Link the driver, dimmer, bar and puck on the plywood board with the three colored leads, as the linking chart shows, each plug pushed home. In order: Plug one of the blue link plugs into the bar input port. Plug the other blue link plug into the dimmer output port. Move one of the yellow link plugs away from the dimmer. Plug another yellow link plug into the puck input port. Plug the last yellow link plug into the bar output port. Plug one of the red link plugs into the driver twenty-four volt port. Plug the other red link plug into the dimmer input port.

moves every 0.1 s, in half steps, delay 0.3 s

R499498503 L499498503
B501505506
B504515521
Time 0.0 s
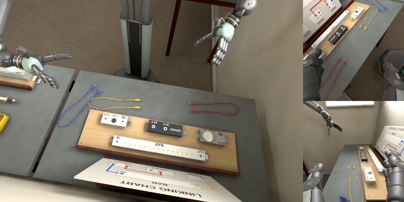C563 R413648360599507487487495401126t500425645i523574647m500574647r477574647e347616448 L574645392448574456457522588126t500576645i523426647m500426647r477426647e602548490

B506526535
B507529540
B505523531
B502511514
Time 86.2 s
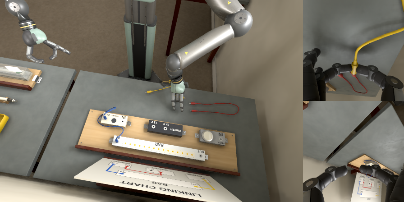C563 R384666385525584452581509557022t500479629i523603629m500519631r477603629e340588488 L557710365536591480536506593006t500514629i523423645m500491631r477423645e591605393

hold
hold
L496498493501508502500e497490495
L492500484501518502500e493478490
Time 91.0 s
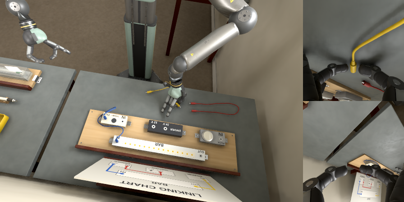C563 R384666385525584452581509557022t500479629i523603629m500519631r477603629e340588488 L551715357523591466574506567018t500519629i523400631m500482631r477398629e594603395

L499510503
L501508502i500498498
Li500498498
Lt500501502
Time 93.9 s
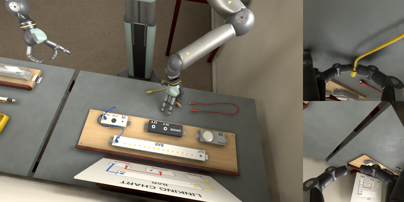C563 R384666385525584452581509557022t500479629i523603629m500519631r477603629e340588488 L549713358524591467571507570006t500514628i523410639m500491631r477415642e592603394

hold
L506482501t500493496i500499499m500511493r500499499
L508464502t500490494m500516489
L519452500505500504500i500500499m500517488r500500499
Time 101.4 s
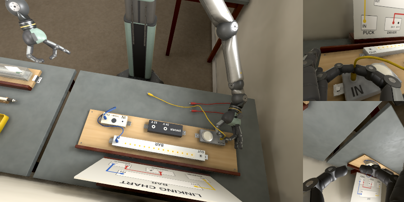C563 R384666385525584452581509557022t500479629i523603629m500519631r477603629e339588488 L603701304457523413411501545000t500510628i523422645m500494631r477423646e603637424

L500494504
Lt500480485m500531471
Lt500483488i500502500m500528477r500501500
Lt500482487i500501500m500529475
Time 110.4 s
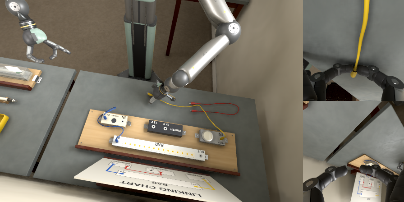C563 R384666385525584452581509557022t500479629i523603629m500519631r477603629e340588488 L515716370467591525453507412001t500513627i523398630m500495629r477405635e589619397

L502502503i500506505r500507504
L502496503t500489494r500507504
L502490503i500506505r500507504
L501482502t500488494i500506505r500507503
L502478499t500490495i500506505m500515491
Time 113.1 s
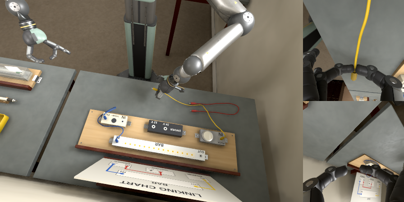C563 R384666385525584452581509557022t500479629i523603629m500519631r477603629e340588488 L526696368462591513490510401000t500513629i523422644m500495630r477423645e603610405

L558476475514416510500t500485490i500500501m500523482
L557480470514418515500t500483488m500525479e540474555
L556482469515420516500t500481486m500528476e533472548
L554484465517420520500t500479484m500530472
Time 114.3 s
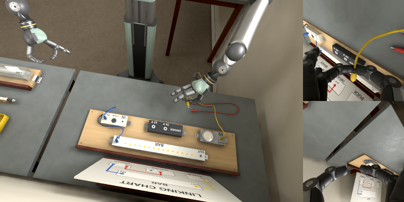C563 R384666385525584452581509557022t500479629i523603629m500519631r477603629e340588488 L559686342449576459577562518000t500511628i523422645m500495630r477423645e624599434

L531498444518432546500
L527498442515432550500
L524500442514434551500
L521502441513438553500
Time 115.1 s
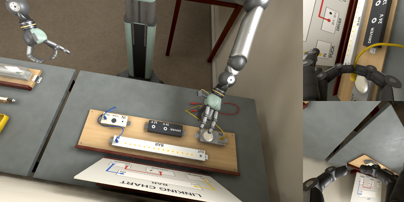C563 R384666385525584452581509557022t500479629i523603629m500519631r477603629e340588488 L571686316457555428479571567000t500511628i523422645m500495630r477423645e621608432

L509508437506450568500
L507512436505454571500
L503514438501458568500
L501516442500468555500
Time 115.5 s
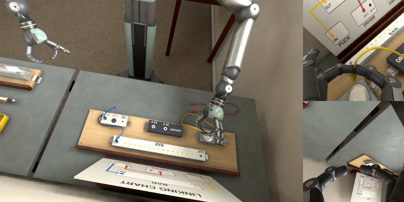C563 R384666385525584452581509557022t500479629i523603629m500519631r477603629e340588488 L574688299466538414420537548000t500511628i523422645m500495630r477423645e615621427

L500518448499478543500
L498514456497488525500e447532463
L496516467499494510500
L498514478499498503500t500481486i500501500m500528476r500501501
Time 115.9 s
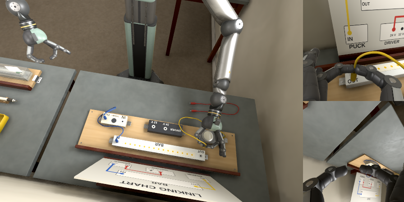C563 R384666385525584452581509557022t500479629i523603629m500519631r477603629e340588488 L575691288472527408405504530000t500511628i523422645m500495630r477423645e602635422

L499514487t500484489i500503501m500524481r500505502
Lt500488492i500504502m500520486r500506503
Lt500489494i500503501m500517489r500503501
Li500501500r500499500
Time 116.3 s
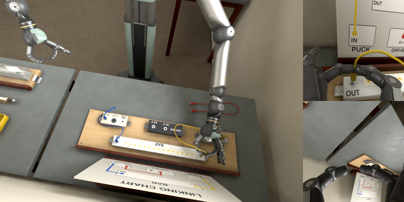C563 R384666385525584452581509557022t500479629i523603629m500519631r477603629e340588488 L574695281472525407404499528000t500511629i523424646m500495630r477425646e595638416

Li500499499r500497499
L501498502498500501500
L504500507491500504500i500497499m500518488r500497499
L505500511485498507500
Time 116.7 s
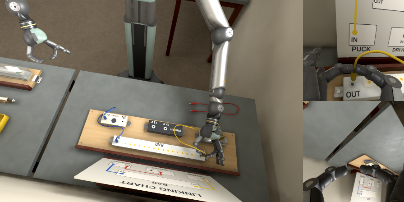C563 R384666385525584452581509557022t500479629i523603629m500519631r477603629e340588488 L574695282473525407404499528000t500512629i523426646m500494631r477425647e594638416

L503504512485498507500
L503504508487500506500
hold
hold
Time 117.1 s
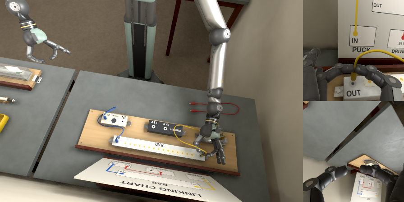C563 R384666385525584452581509557022t500479629i523603629m500519631r477603629e340588488 L575696283472515405404498528000t500512629i523422645m500494631r477423646e592642417

hold
hold
hold
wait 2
L500496504
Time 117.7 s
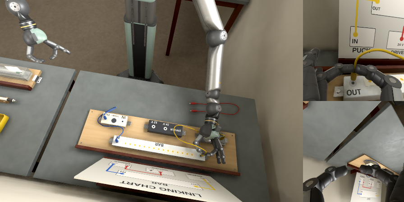C563 R384666385525584452581509557022t500479629i523603629m500519631r477603629e340588488 L575696283472513405404498528000t500512629i523422645m500494631r477423646e590643417

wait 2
L501498502
hold
L498502501
L499508503
L501508502503500501500
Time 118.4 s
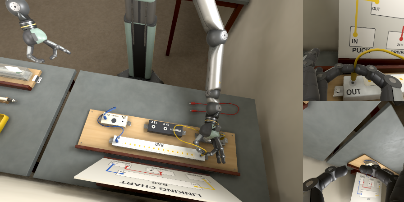C563 R384666385525584452581509557022t500479629i523603629m500519631r477603629e340588488 L575696283472513405404498528000t500512629i523422645m500494631r477423646e590643417

L501508502509500499500
L501508502517500496500
L500510504520500494500
L503514508514500496500
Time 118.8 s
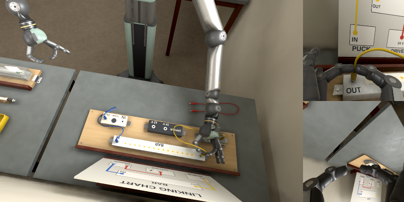C563 R384666385525584452581509557022t500479629i523603629m500519631r477603629e340588488 L575698283472516405404497528000t500512629i523422645m500495631r477423646e590643416

L503518508t500486490m500521484
L504522507t500484489m500524481
L504526507t500482487m500527478
Lt500480485m500529475
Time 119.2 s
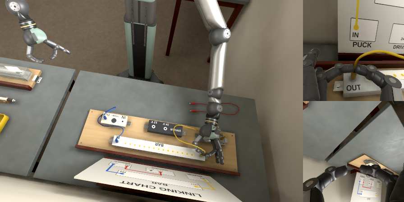C563 R384666385525584452581509557022t500479629i523603629m500519631r477603629e340588488 L574699283472525407404497528000t500512630i523422645m500495631r477423646e592641416

L504520509t500478483m500531471
Lt500477481m500532469
hold
hold
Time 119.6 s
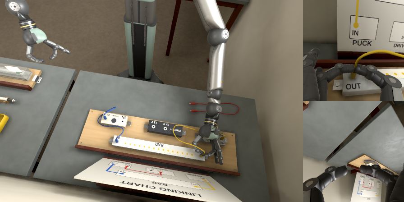C563 R384666385525584452581509557022t500479629i523603629m500519631r477603629e340588488 L574700283472525407404497528000t500512630i523422645m500495631r477423646e591641416

L505512508
L504506507
L504502507
L503498505502500499500
L503496505
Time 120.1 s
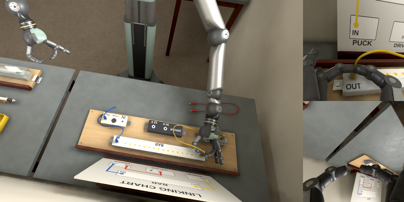C563 R384666385525584452581509557022t500479629i523603629m500519631r477603629e340588488 L574700283472525407404497528000t500512630i523422645m500495631r477423646e592641416

hold
L503494505
hold
hold
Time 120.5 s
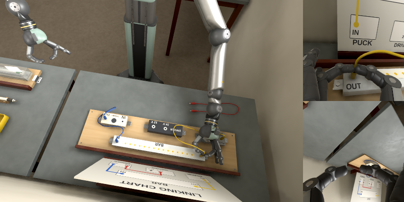C563 R384666385525584452581509557022t500479629i523603629m500519631r477603629e340588488 L574700283472526408404497528000t500512630i523422645m500495631r477423646e592641416

Lt500479483i500498499m500529473r500497498
Lt500490491i500488494m500514487r500488494
Lt500504498i500482489m500494498r500486492
Lt500509500i500482488m500486500r500480487
Lt500510501i500485489m500485500r500485489
Lt500508500r500490492
Lt500503500i500495496m500496501r500495496
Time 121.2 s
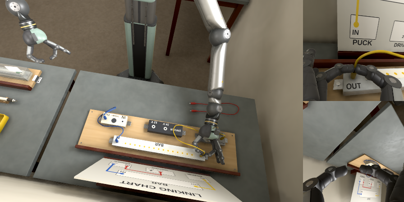C563 R384666385525584452581509557022t500479629i523603629m500519631r477603629e340588488 L574700283472526408404497528003t500514629i523410638m500493629r477411640e593641416

hold
hold
L501498502
hold
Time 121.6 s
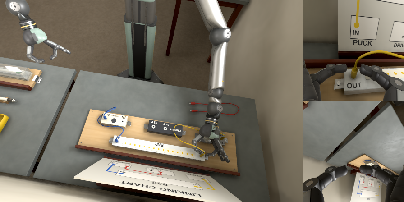C563 R384666385525584452581509557022t500479629i523603629m500519631r477603629e340588488 L575700283473526407404497528023t500521629i523398629m500480631r477399631e593641416

hold
L503486512
L507474526
L510464538501502497500
L510456546501506490500
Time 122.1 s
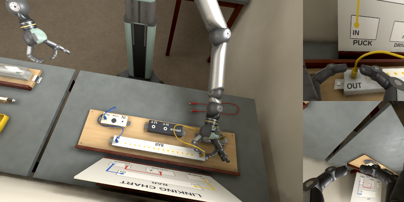C563 R384666385525584452581509557022t500479629i523603629m500519631r477603629e340588488 L575699284473526407404497528023t500521629i523397629m500480631r477397629e594640417

L510454548499516469500
L510454548498528449500
L508458545498538437500
L507462543495546434500
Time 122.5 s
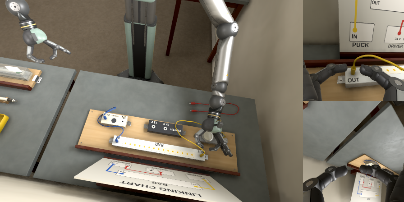C563 R384666385525584452581509557022t500479629i523603629m500519631r477603629e340588488 L577690293471530409406508533023t500521629i523397629m500480631r477397629e607632426

L507464543493550433500
L507466543491552434500
L505466544488556437500
L503468546485556440500
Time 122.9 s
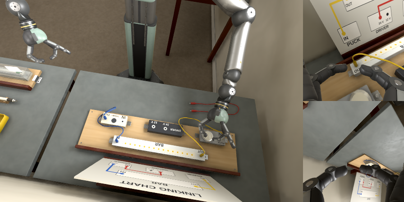C563 R384666385525584452581509557022t500479629i523603629m500519631r477603629e340588488 L578683302462542418430545555023t500521629i523397629m500480631r477397629e618616429

L503470546485558443500
L504474547483560444500
L503476548481562448500
L501480549481566448500
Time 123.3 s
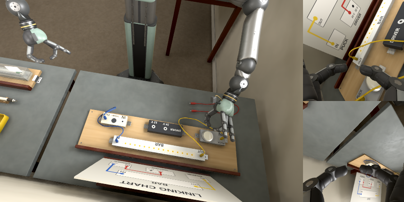C563 R384666385525584452581509557022t500479629i523603629m500519631r477603629e340588488 L579677312453555431486573567023t500521629i523397629m500481631r477397629e622604432

L501484549479566452500
L502488551478568455500
L499494550477570457500
L498500549477570460500
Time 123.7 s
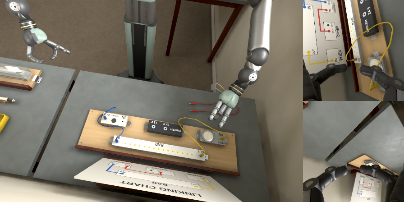C563 R384666385525584452581509557022t500479629i523603629m500519631r477603629e340588488 L580672322448566446546575548023t500521629i523397629m500481631r477397629e624598434

L498510549477572460500
L498518544476574463500
L497526540478574466500
L497534535478574469500
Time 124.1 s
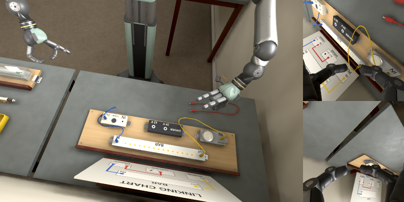C563 R384666385525584452581509557022t500479629i523603629m500519631r477603629e340588488 L580673335446576464583556494023t500521629i523397629m500481631r477397629e624596434

L497540528478578474500
L497542521479578475500e477512453
L496544517480580477500
L497544514483578480500
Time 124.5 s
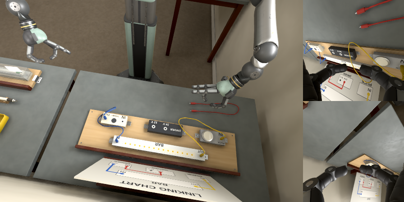C563 R384666385525584452581509557022t500479629i523603629m500519631r477603629e340588488 L579680343449584481573531439023t500521629i523397629m500481631r477397629e622598428

L497548514483576485500
L497552509485572488500e461510444
L497552507490554492500
L499548506495534496500
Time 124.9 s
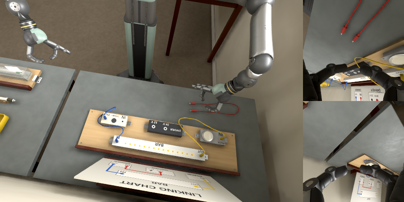C563 R384666385525584452581509557022t500479629i523603629m500519631r477603629e340588488 L579691346455589498528512405023t500521629i523397629m500481631r477397629e616601418

L502542506497516499500
L499530503497504499500
L499516503
hold
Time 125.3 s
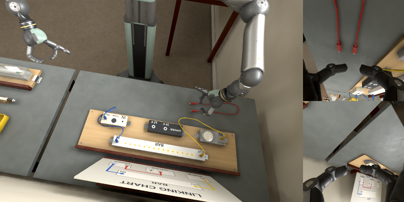C563 R384666385525584452581509557022t500479629i523603629m500519631r477603629e340588488 L579701347459591507500508400023t500521629i523397629m500481631r477397629e609604410

hold
hold
L498514504
L495530503
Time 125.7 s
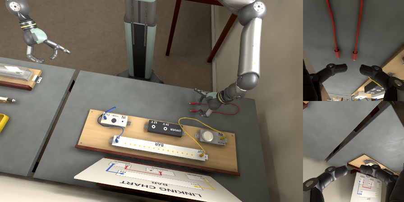C563 R384666385525584452581509557022t500479629i523603629m500519631r477603629e340588488 L579704347459591506499507400023t500521629i523397629m500481631r477397629e609605410

L493538504
L495536503
L498532504
L499526503
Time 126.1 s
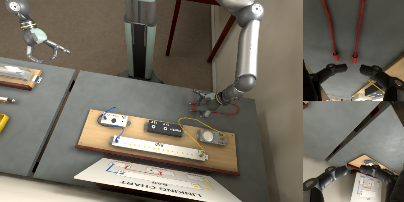C563 R384666385525584452581509557022t500479629i523603629m500519631r477603629e340588488 L578710348459591506500507400023t500521629i523397629m500481631r477397629e607608409

L499522503
L498520501
Li500499499
L502512506
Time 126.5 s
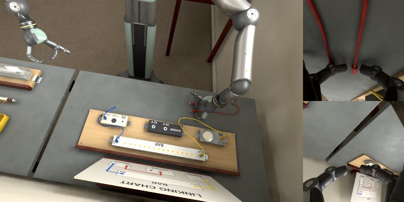C563 R384666385525584452581509557022t500479629i523603629m500519631r477603629e340588488 L577716348459591506499506400022t500520628i523397629m500481631r477397629e605611407

L502512506502500499500
Lt500502503i500501501
Lt500501503i500502502m500502500
Lt500497502m500505500
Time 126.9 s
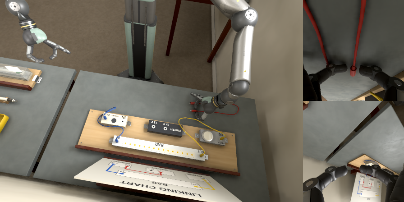C563 R384666385525584452581509557022t500479629i523603629m500519631r477603629e340588488 L577716347459591506500506400021t500520627i523396628m500480630r477397629e605611407

hold
Lm500504500
Lt500498502m500504500
Lm500504501
